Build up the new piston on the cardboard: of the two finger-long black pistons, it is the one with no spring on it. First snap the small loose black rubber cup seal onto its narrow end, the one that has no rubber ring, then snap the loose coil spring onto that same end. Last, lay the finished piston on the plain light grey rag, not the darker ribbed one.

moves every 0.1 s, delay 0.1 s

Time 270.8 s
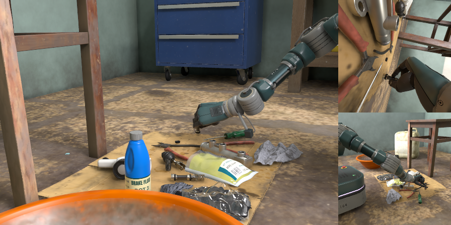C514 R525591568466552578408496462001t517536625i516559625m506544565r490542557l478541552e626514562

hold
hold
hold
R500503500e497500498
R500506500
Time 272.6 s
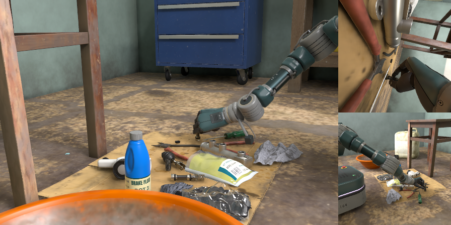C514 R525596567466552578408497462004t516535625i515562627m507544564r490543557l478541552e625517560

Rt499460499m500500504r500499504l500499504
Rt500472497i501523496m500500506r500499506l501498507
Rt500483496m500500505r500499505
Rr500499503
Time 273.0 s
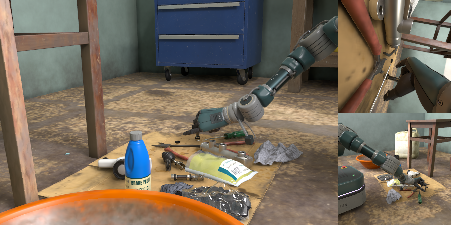C514 R525596567466552578408497462065t516493625i515603625m507543572r490541564l479539557e625517560

Rr500500502
R500497500t500508501i500495501r500500501
R500493500t500515501i500489501
R500489500t500515498i500488501
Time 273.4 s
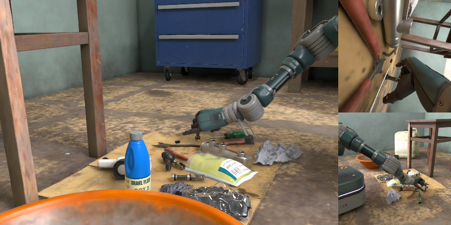C514 R525595567466552578408497461064t515493624i515601625m506543574r490540566l479539559e625517560

R500487500t500512492i500487494
R500485500t501513484i500487487
R500483500t500510486i500488484
R499481500t500510491i501490489
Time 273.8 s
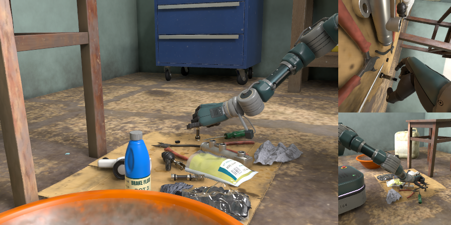C514 R525591567466552578408497461038t516511616i515584619m506543574r490540566l479539559e626514562

R498480500498501499500t500510496i501490495
R493482499495502498500t500502499i500499498r500500499
R488486499493503497500t501504498i501497498m500500498r500500498l500500499e490488501
R483490498493503497500t500501500i500497500m499500500r500501500l500500501
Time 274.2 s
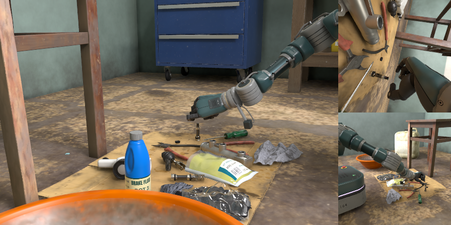C514 R524583567468556576407497463022t516521607i517573607m506543574r490540566l479539559e627510565

R481493497492503497500t500502500m500500501r500500501l500500501
R481496497492503497500t500499501i500500501m500500501
R481497498492503497500t501503499i501497499m500500499r500500499l500500499
R481500498492503497500t500501500i500499500m500501500r500500499l501500500
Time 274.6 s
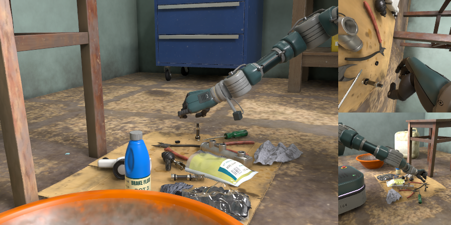C514 R516581566474565571405497468019t517523607i517570608m506543574r490540566l478539560e620507563

R481503498492503497500t500501499i500497499
R483506498492503497500t500499500i500501500m500500501r500500501
R486509498492503497500
R488512499492503498500i500502501
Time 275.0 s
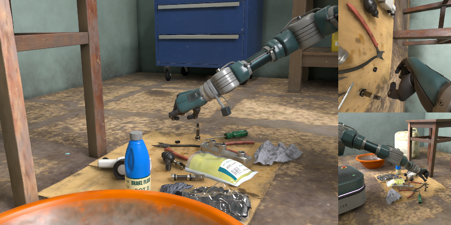C514 R509584565480574564404498472017t517524606i517568607m506544574r490540566l479539560e613507558

R490514499493503498500
R493516500493503497500
R496516500493502497500
R498514500494502498500
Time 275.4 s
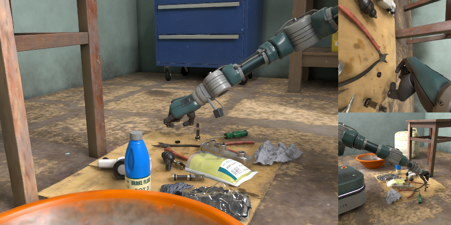C514 R506590565486581557403499476018t517524606i517570608m506544575r490540566l479539560e608508552

R500513500495502498500
R500512500
R500510500
R500508499500500500500
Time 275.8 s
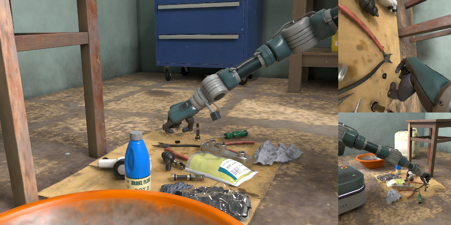C514 R505596565488584552402500478018t517524606i517570608m506544575r490540566l479539560e605510548

R501506499
R501503501
hold
R500499500
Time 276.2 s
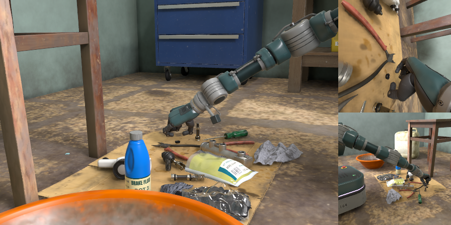C514 R505598565489585552402500478018t517524606i517570608m506544575r490540566l479539560e604512546

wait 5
R500505499
R499510499
R499514498
R499511500
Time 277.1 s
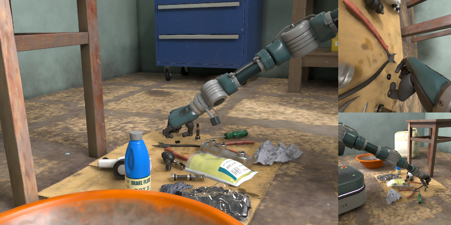C514 R505600564489585552402500478018t517524606i517570608m506544575r490540566l479539560e603513543

R500509499
R501506500
hold
hold
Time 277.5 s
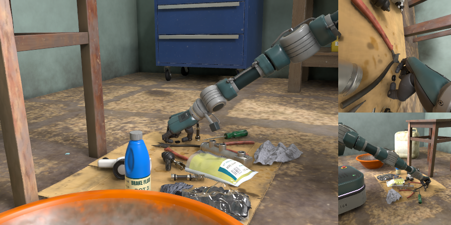C514 R505604564488585552402500478018t517524606i517570608m506544575r490540566l479539560e601516538

hold
Rt500504500i500495500
hold
Rt501504500
Ri501496500
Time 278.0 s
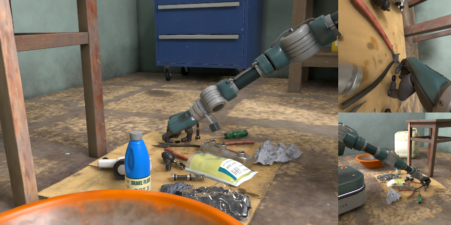C514 R504604564488585552402500478015t517526606i517568607m506544575r490540566l479539560e601516537

Rt500502500i500496500
Rt500502501i500496501
Rt500503501i500496501
R502501500t500503500
R502501500t500500499i500499500
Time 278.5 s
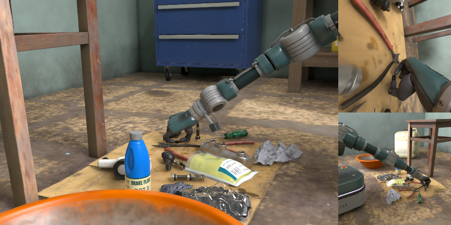C514 R504604564488585552402500478008t517530607i518563608m506543574r490540566l479539560e601516537

Rt501502499i501497499m500500499r500500499l500500499
Rt501503498i501496498m500500497r500500497l500500497
Ri501495498
Rt500504498i501494498m500500497r500500497l500500497
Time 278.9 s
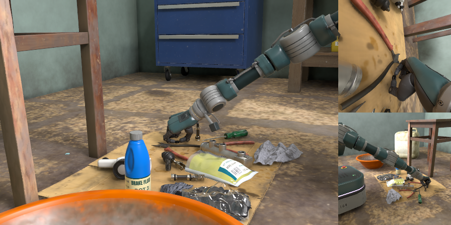C514 R504604564488585552402500478006t518532606i518562607m506543573r490540565l479539559e601516537

Rt500505498m500500497r500500497
Ri501493498m500500497r500500497l501501498
R502501500m500500497r500500497l501501498
Rm500500497r500500497l501501498
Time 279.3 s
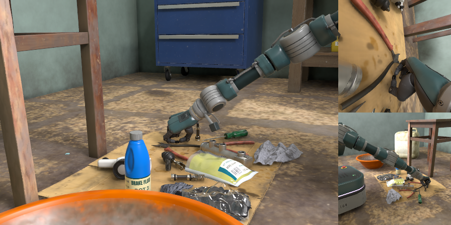C514 R504604564488585552402500478006t518532606i518562608m506544569r490540561l479540555e601516537

R502500500i501493497m500500497l500500498
R502496500m500500497r500501498l500500498
R502491500
R501482501i501494498m500501498r500501498l500501499e504486520
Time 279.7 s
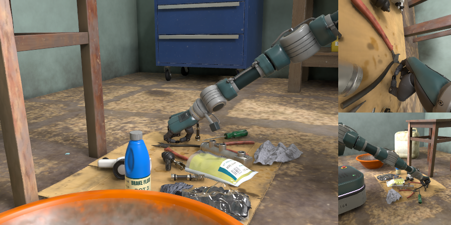C514 R505604564489585552402500478006t518532606i518561608m506544565r490541558l479540552e601516538

R501474500500499500500t500503499i501496499r499501499e506482525
R502466501500497500500t500502499i501497499m500501501r499501500l500501500e510478530
R506462501500495500500m500500502r500501502l500500501e515476533
R514459504500493500500i500497498m500499503r500500502l500499502
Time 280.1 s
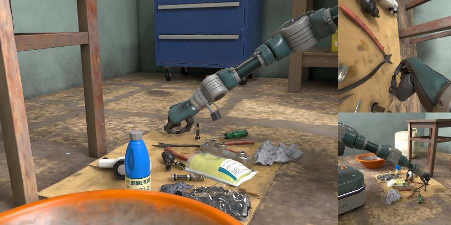C514 R505593565487585552403500476006t518532607i518561608m506545564r490542557l478541552e604509548

R523462507500493500500r500500502
R531474510500493500500m500500502
R535489511500494500500m500500501
R533501510499495500500t500503498i501496498m500500499r500500499
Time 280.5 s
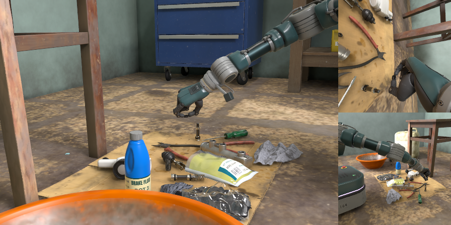C514 R515581567482584551406500467006t518532607i518561608m506544567r490542559l478540554e615499563

R527507508499496500500t500504498i501495498m500501498l501501499
R516511505500497499500t500502498i501496498
R507512502t500501499i500497499
R501508500m500499501r500500501l500500501
